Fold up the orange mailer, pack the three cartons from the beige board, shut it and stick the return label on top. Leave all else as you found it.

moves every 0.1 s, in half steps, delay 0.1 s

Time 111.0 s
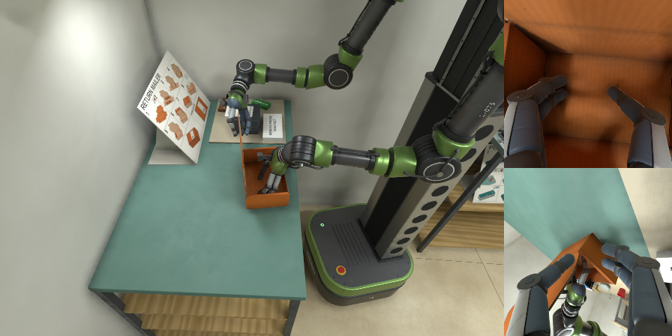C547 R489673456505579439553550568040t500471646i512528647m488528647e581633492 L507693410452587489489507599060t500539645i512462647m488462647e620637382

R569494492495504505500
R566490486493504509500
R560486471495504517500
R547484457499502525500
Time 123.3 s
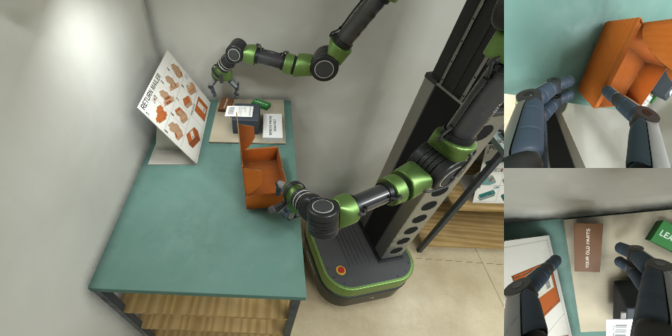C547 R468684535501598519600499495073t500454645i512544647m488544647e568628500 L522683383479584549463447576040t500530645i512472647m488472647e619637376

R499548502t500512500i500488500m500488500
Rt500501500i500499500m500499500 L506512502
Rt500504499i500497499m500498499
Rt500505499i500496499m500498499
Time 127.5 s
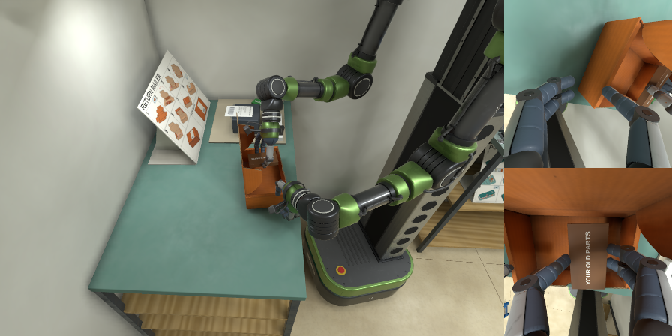C547 R508675425481598496479500598050t500467645i512534646m488532646e591636481 L522683382479584549463447576040t500529646i512472647m488472647e619637376

R500560500 Lt500490498
R502580501
R502580501
R502570501
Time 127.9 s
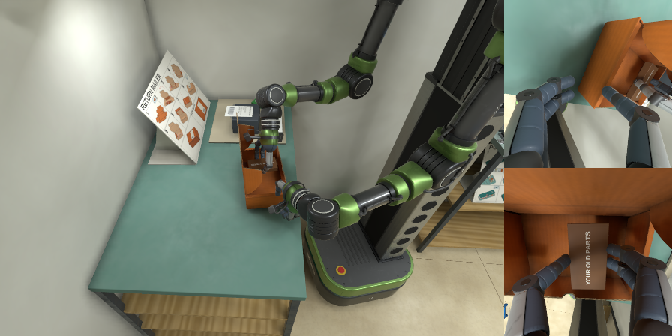C547 R508685424481598496479500598050t500467645i512534646m488532646e592636481 L522683382479584549463447576040t500529645i512472647m488472647e619637376

R502558501t500508498i500493499m500494499
R502538501t500503500i500498500m500498500
Rt500499500i500501500m500501500
Rt500498500i500502500m500502500 Lt500490499
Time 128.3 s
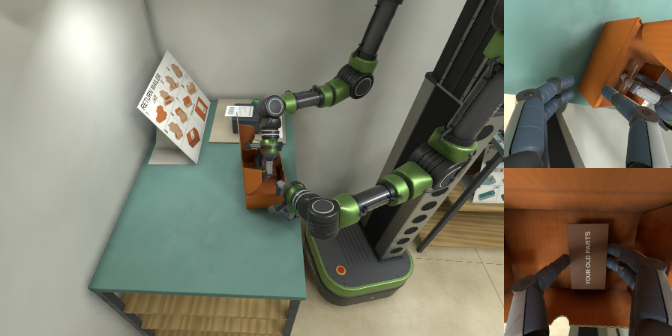C547 R508693424481598496479500598052t500465645i512535647m488533646e593636481 L522683383479584549463447576040t500529645i512472647m488472647e619637376

Rt500497500i500503500m500503500
Rt500497500i500504500m500504500
Rt500497500i500503500m500503500
Ri500501500m500503500
Rt500498500
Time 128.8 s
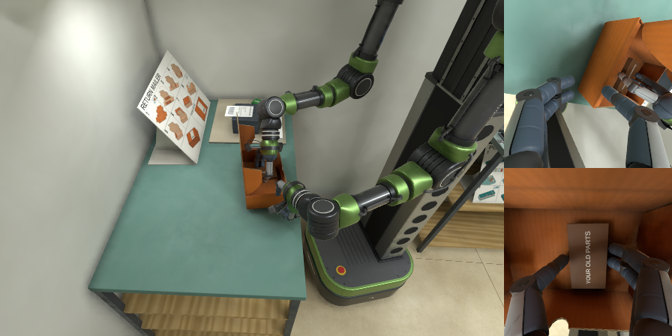C547 R508693424481598496479500598060t500461645i512539646m488538646e593636481 L522683382479584549463446576040t500529646i512472647m488472647e619637376

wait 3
Lt500490498
hold
hold
R502456501
R502414501t500498500i500502500m500502500
R506386502505496505500
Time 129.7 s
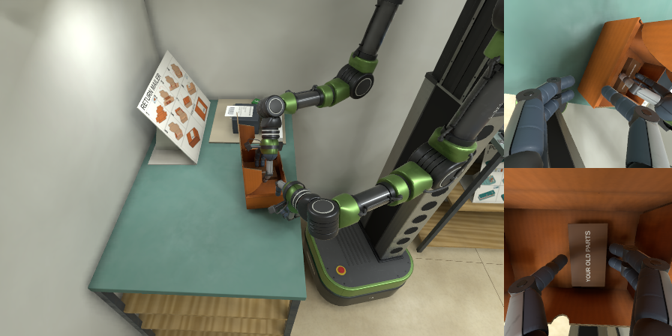C547 R508688424481598496479500598061t500460645i512539646m488538646e593636481 L522683383479584549463446576039t500529645i512472647m488472647e619637376

R515388506509490511500
R532412519522472525500
R548440534537456538500
R558464560548438543500
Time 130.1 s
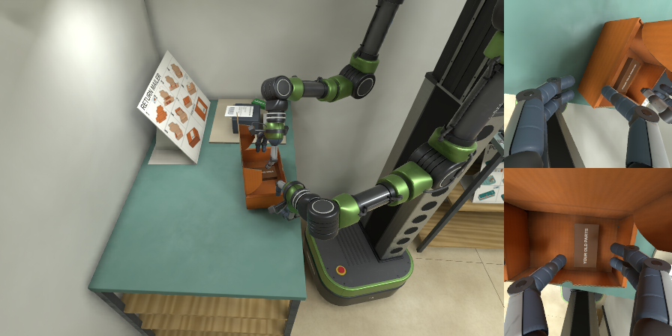C547 R511672427470595502468488594064t500459645i512540646m488540646e597637482 L522683383479584549463446576039t500529645i512472647m488472647e619637376

R562476584555428542500 Lt500491498
R556482609557422535500
R550486631556420528500
R543490643552424521500
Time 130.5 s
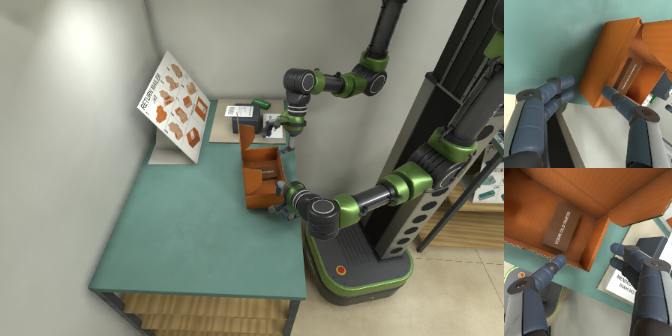C547 R520669443447584512441453566064t500459645i512540646m488540646e610638490 L522683382479584549463446576040t500529645i512472647m488472647e619637376

R535494649548428516500
R527498649542434512500 Lt500491499
R521500645539438509500
R517500640538442505500
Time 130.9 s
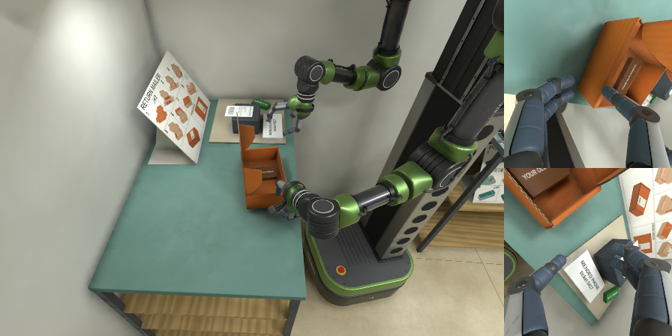C547 R524668466436576509428436526064t500459645i512540646m488540646e625636495 L522683383479584549463447576040t500529645i512472647m488472647e619637376

R512502634535446502500
R507502631534448499500
R501504629532450497500
R497504628533448493500
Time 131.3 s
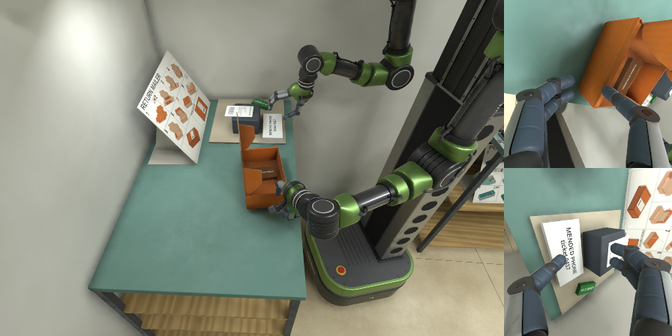C547 R526668487434575502425434491064t500459645i512540646m488540646e633634491 L522683383479584549463447576040t500529645i512472647m488472647e619637376

R493506629534448489500 Lt500490499
R488506632535446485500
R481508632535444479500
R475510634537440471500
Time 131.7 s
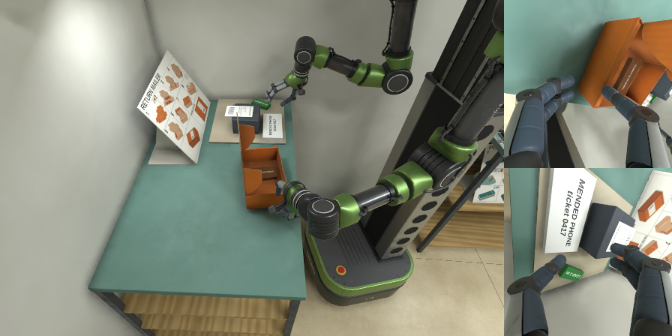C547 R525669507440580497429444457064t500459645i512540646m488540646e628636485 L522683382479584549463447576040t500529646i512472647m488472647e619637376

R467512632538438463500
R455514624537434450500
R442516610534434437500
R430520584528436425500 Lt500490498
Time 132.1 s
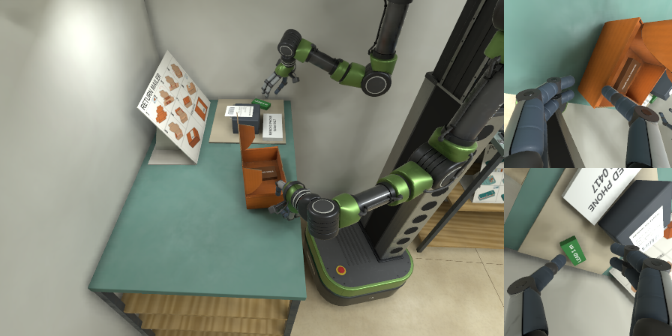C547 R519671527462593496440472425064t500459645i512540646m488540646e608638489 L522683383479584549463447576040t500529646i512472647m488472647e619637376

R425518558520444421500
R443510532513462439500
R467502514508480465500
hold
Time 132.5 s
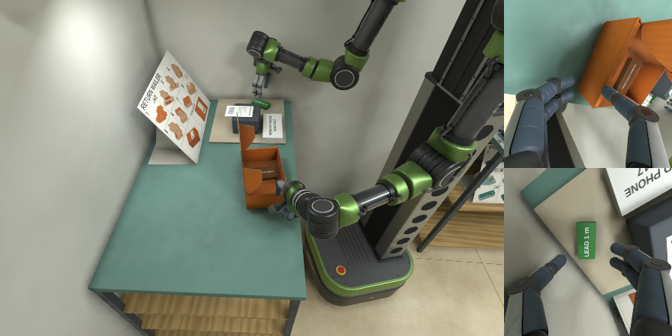C547 R510674534498600499456498410064t500459645i512540646m488540646e585634496 L522683383479584549463447576039t500528645i512472647m488472647e619637376

hold
hold
Lt500491499
R502522499500498500500
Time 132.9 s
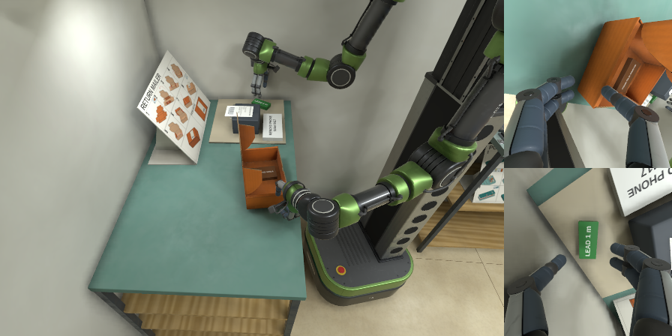C547 R510674534500600500456500410064t500459645i512540646m488540646e584634496 L522683383479584549463447576039t500528645i512472647m488472647e619637376

R506562500 Lt500492499
R508592500t500508500i500492500m500492500
R508600500t500512500i500488500m500488500
R506580500t500512500i500488500m500488500
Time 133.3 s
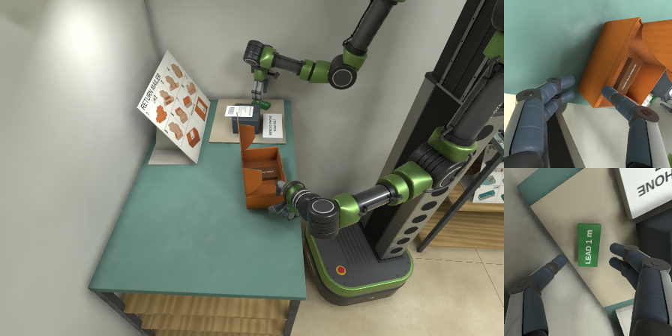C547 R511686535500600500457500410054t500464645i512535647m488535646e586635495 L522683383479584549463447576040t500529646i512472647m488472647e619637376

R504548499t500512500i500488500m500488500
Rt500505500i500496500m500496500
Ri500497500m500498500
Rt500506498i500495498m500497499
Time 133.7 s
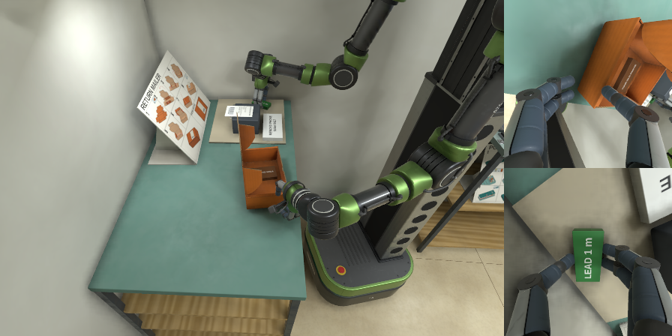C547 R511691535500600500457500410038t500473645i512528647m488526646e586635495 L522683383479584549463447576040t500529646i512472647m488472647e619637376

Rt500509497i500492498m500494498
hold
Rt500510497i500491498m500493498
R501496498t500509498m500493499
R502476499499498502500i500490498
R507452496501496504500
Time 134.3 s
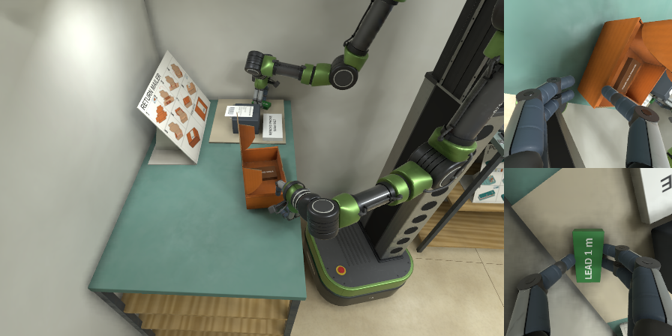C547 R511691535500600500457500410035t500474644i512527646m488526646e587635495 L522683383479584549463447576040t500529646i512472647m488472647e619637376

R517428490501486511500
R530414475500474516500 Lt500492498
R539410442500456523500
R545410407499438525500
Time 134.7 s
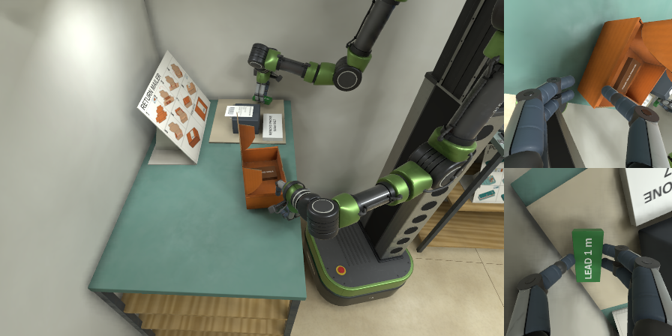C547 R513681532494600499465497406035t500474645i512527646m488525646e595637492 L522683383479584549463447576040t500529645i512472647m488472647e619637376

R542420375500426523500
R535430354501418519500
R526444341503416513500 Lt500491499
R519454337502414509500
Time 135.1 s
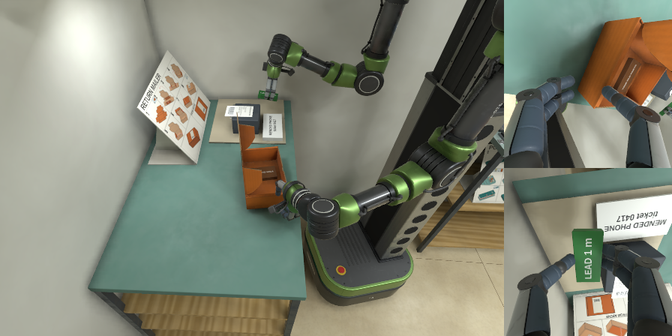C547 R519668513483598495505496400035t500474645i512527646m488525646e613637488 L522683383479585549463447576040t500529645i512472647m488472647e619637376

R514464333502414507500
R510472332502414507500
R507478329503416505500
R503482328503418505500
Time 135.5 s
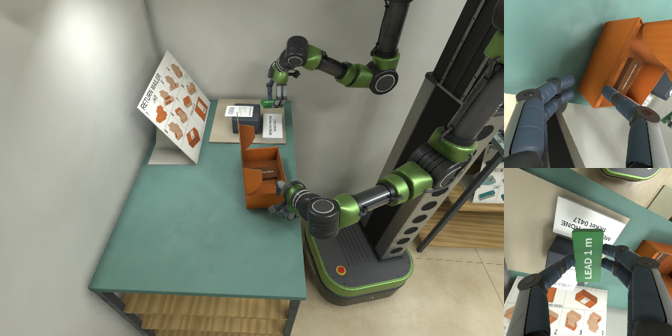C547 R521662486483598489550500414035t500474645i512527646m488525646e619637491 L522683383479585549463447576040t500529645i512472647m488472647e619637376

R499488327503420505500
R497492327503422505500
R493498326505424504500
R491504325505426504500
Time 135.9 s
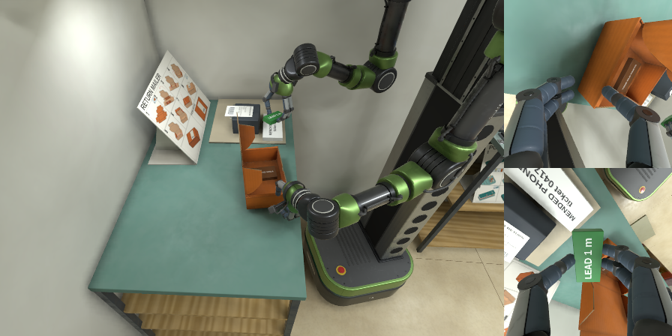C547 R521660459486598485582503443035t500474645i512527646m488525646e614637492 L522683383479585549463447576040t500529645i512472647m488472647e619637376

R487510326508430502500
R482516327508432500500
R476526327513434499500
R468540333516434496500 Lt500490499
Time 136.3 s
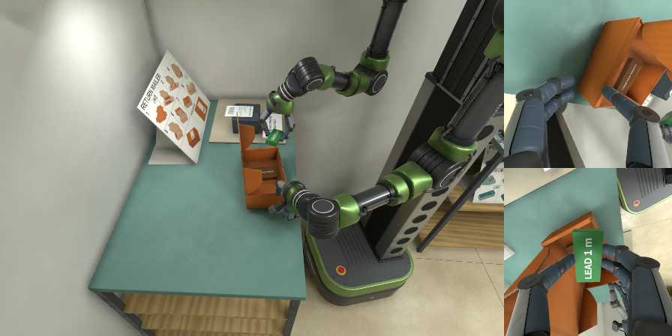C547 R519662432491599486598506479035t500474645i512527646m488525646e603637484 L522683383479585549463447576040t500529645i512472647m488472647e619637376

R456562348523436492500
R447578373526440489500
R455564415521456491500 Lt500490499
R473538455
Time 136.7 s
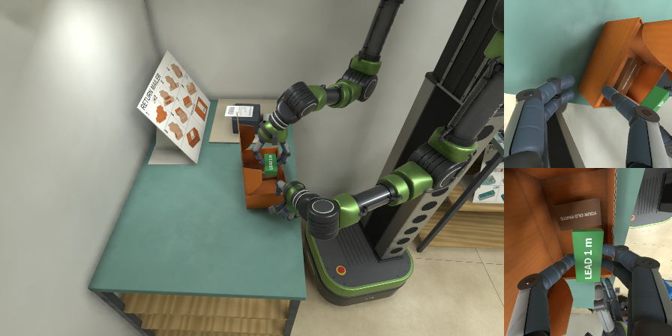C547 R512671409499600497599502514035t500474645i512527646m488525646e590634470 L522683382479584549463447576040t500529646i512472647m488472647e619637376

hold
R497504497
hold
hold
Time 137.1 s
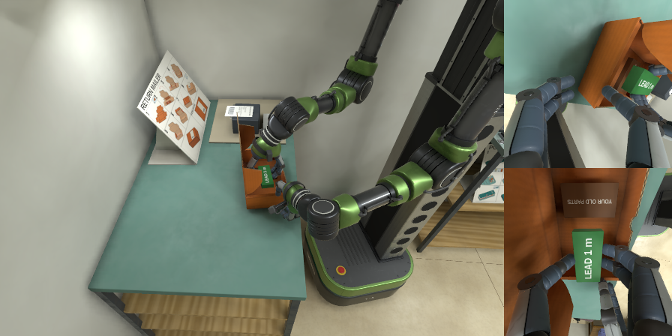C547 R510674405500600500598500521035t500474645i512527646m488525646e588633468 L522683382479584549463446576040t500529646i512472647m488472647e619637376

R500530500
R500560500
R502580501
R502580501
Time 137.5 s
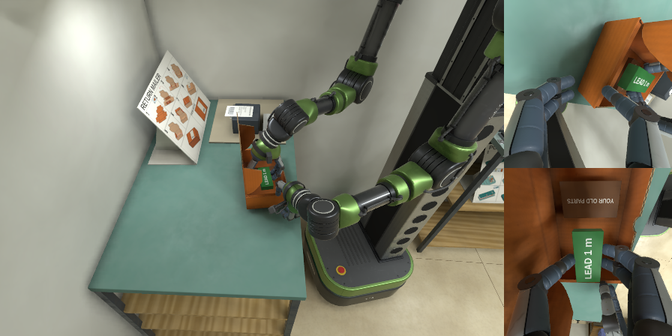C547 R509680405500600500598500521035t500474645i512527646m488525646e588633469 L522683382479584549463446576040t500529646i512472647m488472647e619637376

R501570502 Lt500489498
R501558502t500507499i500494499m500495499
R501538502t500502500i500498500m500498500
Rt500499500i500501500m500501500
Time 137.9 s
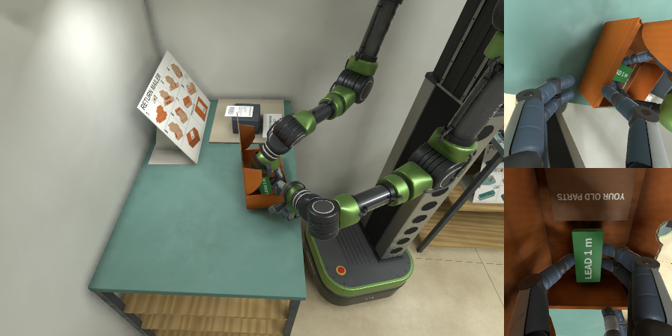C547 R509691405500600500598500521036t500473645i512527646m488525646e588633469 L522683382479584549463446576040t500529646i512472647m488472647e619637376

R500506500t500498500i500502500m500502500
Rt500497500i500503500m500503500
Rt500496500i500504500m500504500 Lt500490498
hold
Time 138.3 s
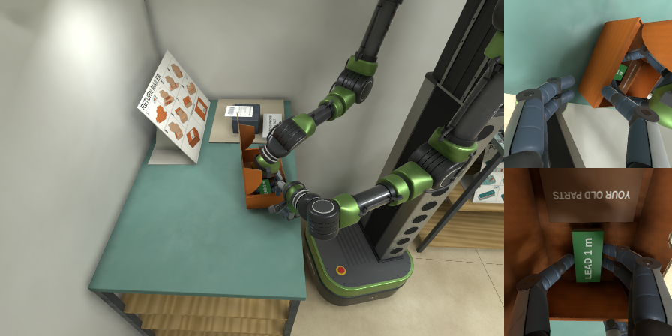C547 R509693405500600500598500521041t500471645i512529647m488528646e588633469 L522683382479584549463446576040t500529646i512472647m488472647e619637376

Rm500504500
Rt500498500
hold
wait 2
R502460501
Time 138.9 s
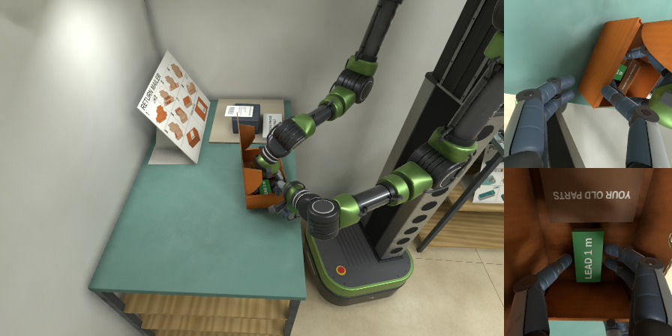C547 R509693405500600500598500521048t500467645i512532647m488532646e588633469 L522683383479584549463446576039t500529645i512472647m488472647e619637376

R501420502t500495500i500504500m500505500
R506392508t500487500i500513500m500513500
R512394522t500479500i500521500m500521500
R530420556498500501500t500474500i500526500m500526500
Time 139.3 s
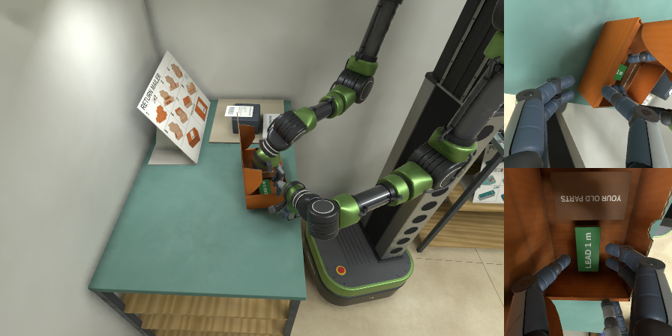C547 R510681406500600500598500521062t500460645i512538647m488539647e589634470 L522683382479584549463446576039t500529645i512472647m488472647e619637376

R547450592497498503500
R556478624497500503500
R559492643498502501500 Lt500490498
R555500653500508500500
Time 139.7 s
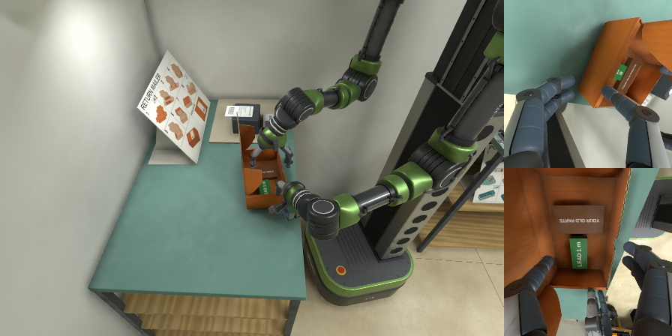C547 R516673420498600498598502521106t500438645i512561647m488561647e600637482 L522683382479584549463446576040t500529645i512472647m488472647e619637376

R551502658500512500500
R545502658502516499500 Lt500491498
R538502660502520499500
R524496658502526499500
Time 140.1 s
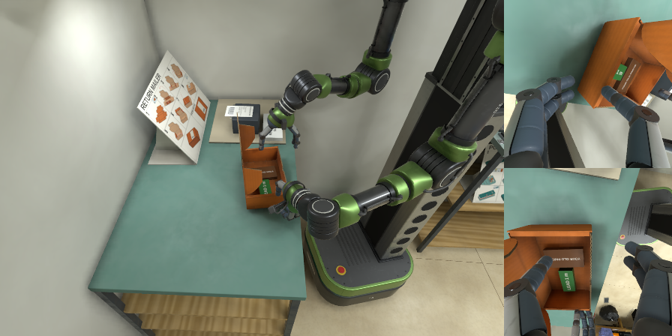C547 R524673445498600498599502515107t500437645i512561647m488561647e617637493 L522683383479584549463446576039t500529645i512472647m488472647e619637376

R507490658502532501500
R489484657501534502500 Lt500491499
R481484657501536502500
R494500648502534499500
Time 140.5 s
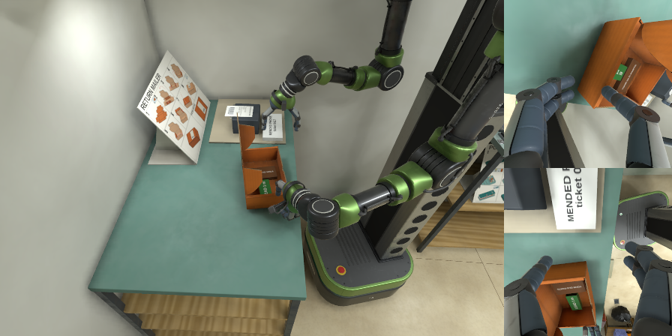C547 R525672470497600498600503498107t500437645i512561647m488561647e626636493 L522683383479584549463447576039t500529645i512472647m488472647e619637376

R515518631504530495500
R523524589504520493500
Lt500491499
hold
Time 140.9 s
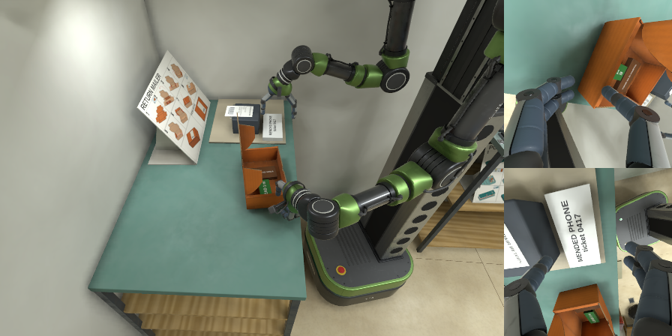C547 R527674490500600499599500483107t500437645i512561647m488561647e629635489 L522683383479584549463447576040t500529645i512472647m488472647e619637376

hold
hold
R500500500
R499514504500502500500
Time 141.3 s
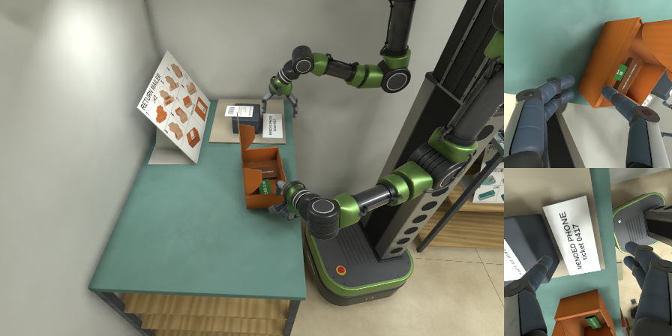C547 R527674491500600500598500482107t500437645i512561647m488561647e629635489 L522683383479584549463447576040t500529645i512472647m488472647e619637376

R496542507500504500500
R493564509
R496572505
R497562503
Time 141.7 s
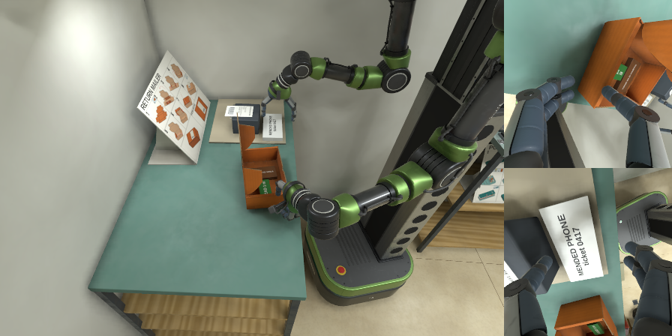C547 R526682492501600500598499481107t500437645i512561647m488561647e629635489 L522683383479585549463447576040t500529645i512472647m488472647e619637376

R499548502
R500530500
R502516501
R506506500
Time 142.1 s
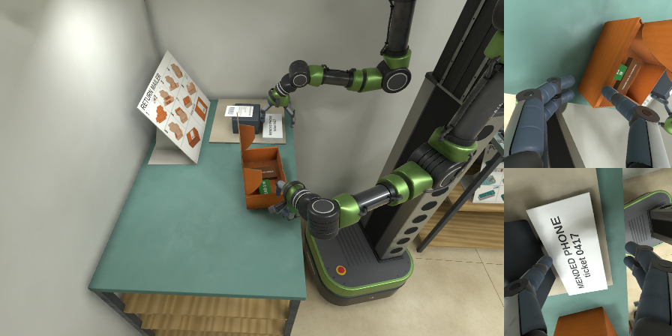C547 R526688492501600500598499480107t500437645i512561647m488561647e629635489 L522683383479584549463447576040t500529645i512472647m488472647e619637376

R513502499
R517500499
R521500498
R519500497t500501501
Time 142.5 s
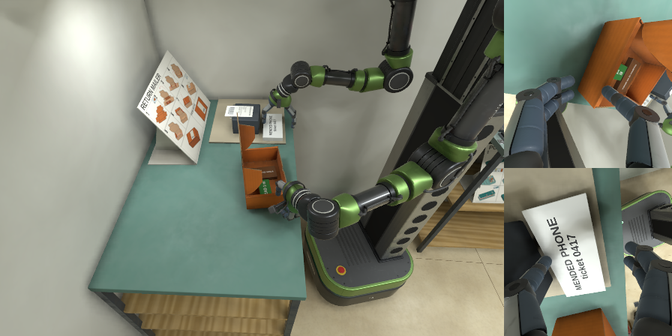C547 R528689492500600500598500481108t500436645i512561647m488561647e632635489 L522683383479584549463447576040t500529645i512472647m488472647e619637376

hold
Rt500502501 Lt500490499
hold
hold
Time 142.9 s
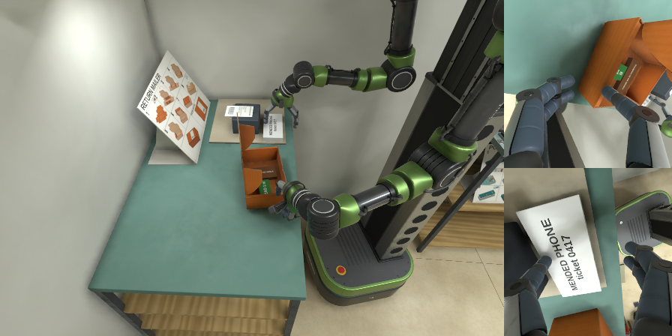C547 R530689492500600500598500481108t500436646i512561647m488561647e633634489 L522683383479584549463447576040t500529646i512472647m488472647e619637376

R500504500
R500508500t500502500
R502510501t500502500
Rt500502500
R506506500 Lt500490498
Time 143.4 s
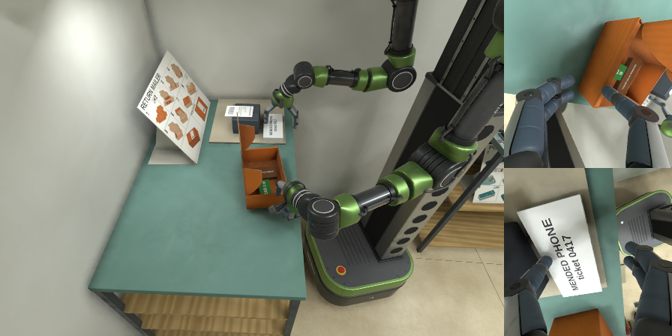C547 R530689492499600500598501481108t500437645i512561647m488561647e634634489 L522683382479584549463446576040t500529646i512472647m488472647e619637376

R510506501
R515506500
R517506499
R519506499t500505502
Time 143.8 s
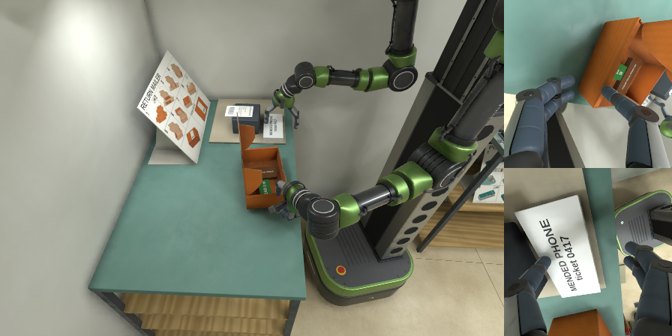C547 R531689492499600500598501481110t500435645i512561647m488561647e635634489 L522683383479584549463446576039t500529646i512472647m488472647e619637376

R521508500 Lt500491498
R517508499t500507502
R513506499t500508502
Rt500509502
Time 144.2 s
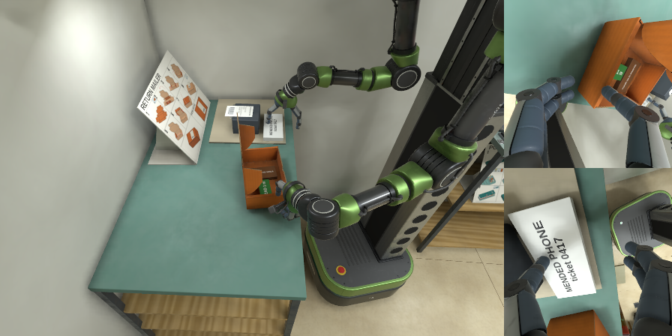C547 R533689491498600500598502481111t500433645i512561647m488561647e637633489 L522683383479584549463447576040t500529645i512472647m488472647e619637376

Rt500510502
Rt500510502
Rt500510502
Rt500505503i500505500m500505500
R502498501500502494500t500504503 Lt500491499
R498492499t500503503m500504500
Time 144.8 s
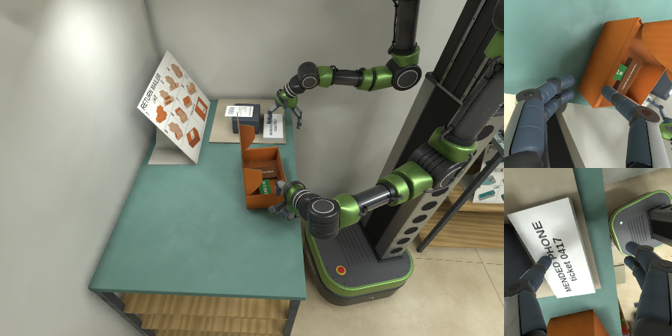C547 R533689491499600500598501480113t500435646i512565647m488565647e638633489 L522683383479584549463447576039t500529645i512472647m488472647e619637376

R486490498t500503502
R476492497t500502501
R468496495
R466502495499500498500t500498499
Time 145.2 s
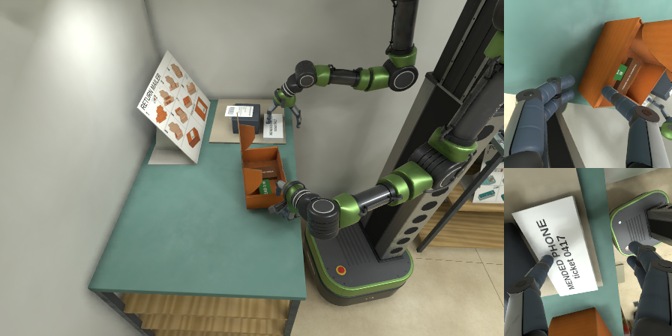C547 R530688491501600500598499480111t500438648i512566647m488566647e633634489 L522683383479585549463447576040t500529645i512472647m488472647e619637376

R474510497t500496498
R486516498t500495498
R496516501t500495498
Rt500494498
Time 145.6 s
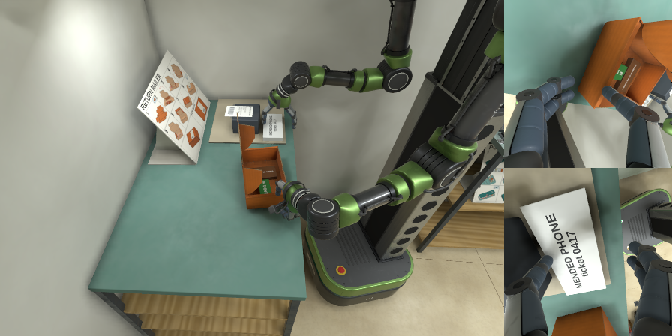C547 R527689491501600500598499480112t500437647i512566647m488566647e630635489 L522683382479585549463447576040t500529646i512472647m488472647e619637376

Rt500493498
Rt500493498
Rt500493498
Rt500493498 L503512503497502497500
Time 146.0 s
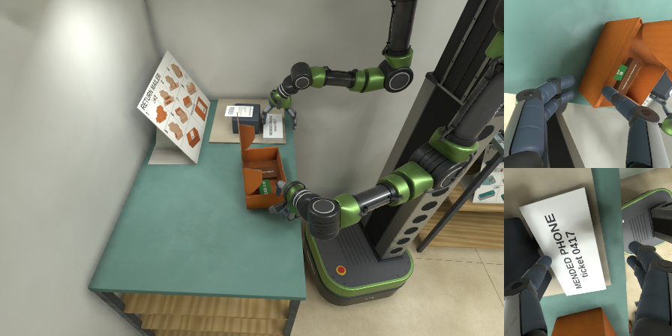C547 R527689491500600500598500480115t500435646i512566647m488566647e631635489 L522683382479585549462447576040t500529646i512472647m488472647e619637376

Rt500493498
hold
R498500499t500499500
R498492499t500502501
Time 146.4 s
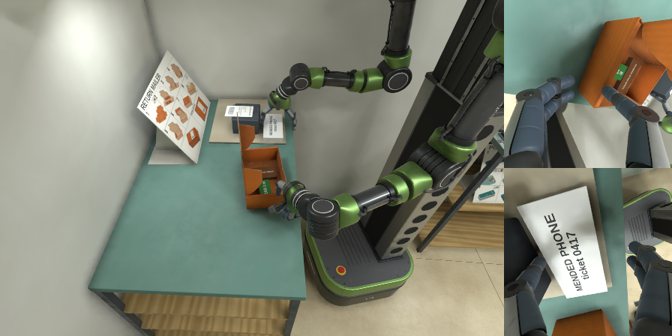C547 R527690491501600500598499480122t500428644i512566647m488566647e630635489 L522683383479585549463447576040t500529646i512472647m488472647e619637376

R498492499t500504502
R498498499t500505502
R498506499
R502512501
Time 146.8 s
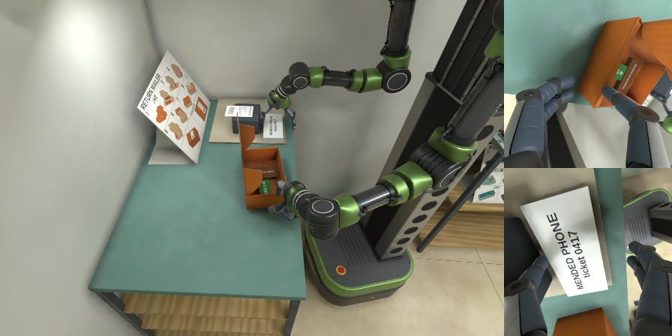C547 R527690491502600500598498480118t500431645i512566647m488566647e629635489 L522683382479585549463447576040t500529646i512472647m488472647e619637376

R504514501
R506514500t500502500
R506512500t500503501 Lt500490498
Rt500504501
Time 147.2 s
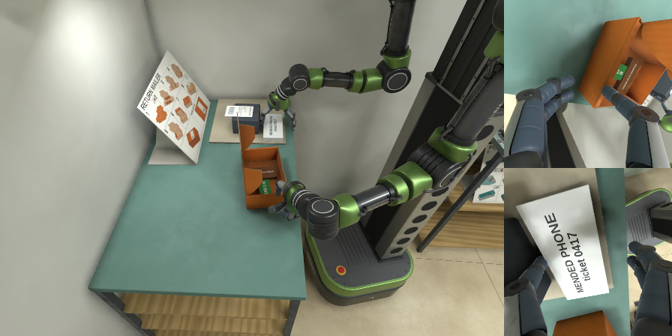C547 R527692491501600500598499480119t500430645i512566647m488566647e630635489 L522683382479585549463447576040t500529646i512472647m488472647e619637376

Rt500505501
Rt500505501
Rt500502501i500492500m500492500
Rt500500501i500488500m500488500
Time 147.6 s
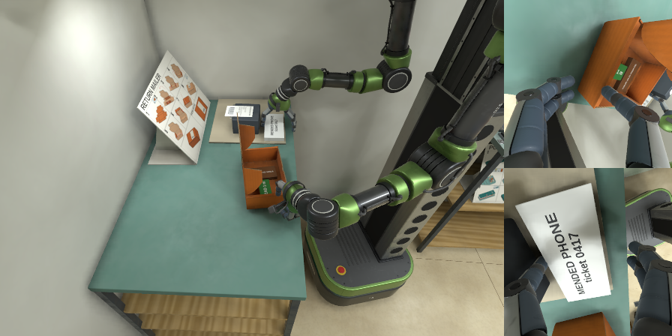C547 R527692491501600500598498480115t500433645i512565647m488565647e630635489 L522683383479585549463447576039t500529645i512472647m488472647e619637376

Rt500499500i500489500m500488500 Lt500491499
Ri500489500m500488500
Ri500488500m500488500
Ri500488500m500488500
